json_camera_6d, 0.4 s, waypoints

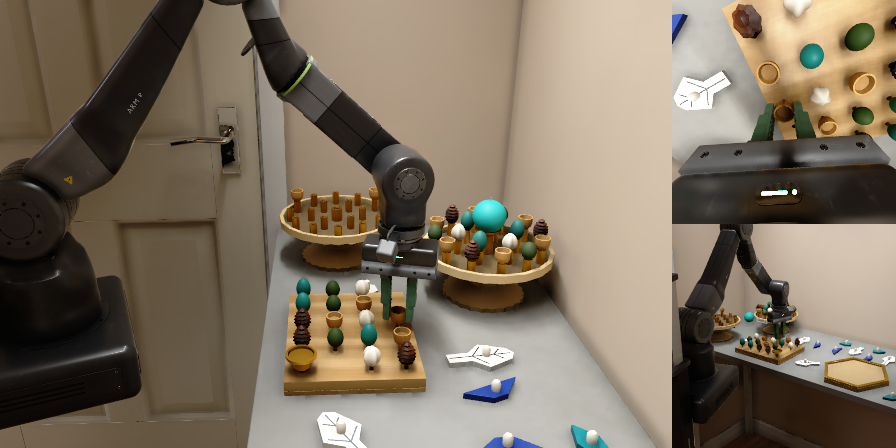R 98 137 970, 1 92 39, -97 -8 22, 24. Base. Camera 559, -1 -92 -39
{"arm": {"position": [0.098, 0.137, 0.970], "rotation": [-0.231, 0.380, -0.896, -0.973, -0.083, 0.216], "gripper": 0.024}, "base": [0.000, 0.000, 0.000]}

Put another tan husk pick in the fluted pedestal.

{"arm": {"position": [0.082, 0.071, 0.966], "rotation": [-0.231, 0.380, -0.896, -0.973, -0.082, 0.216], "gripper": 0.020}, "base": [0.000, 0.000, 0.000]}
